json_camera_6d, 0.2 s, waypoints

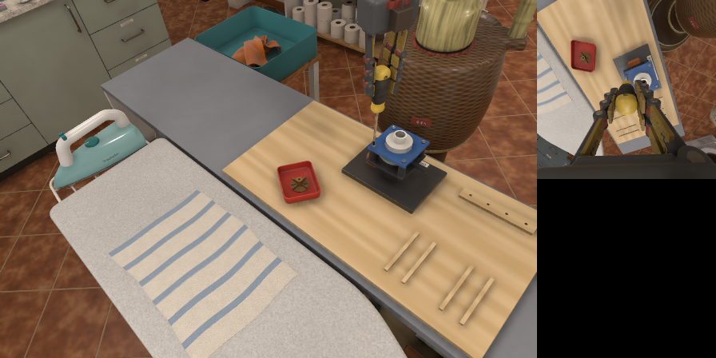R 217 -188 746, 12 65 75, 91 -37 18, 31. Camera 747, -12 -65 -75
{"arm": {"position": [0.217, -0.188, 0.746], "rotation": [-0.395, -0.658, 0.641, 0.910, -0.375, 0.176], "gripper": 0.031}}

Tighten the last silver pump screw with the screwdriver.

{"arm": {"position": [0.218, -0.189, 0.749], "rotation": [0.148, -0.754, 0.640, 0.981, 0.032, -0.190], "gripper": 0.022}}
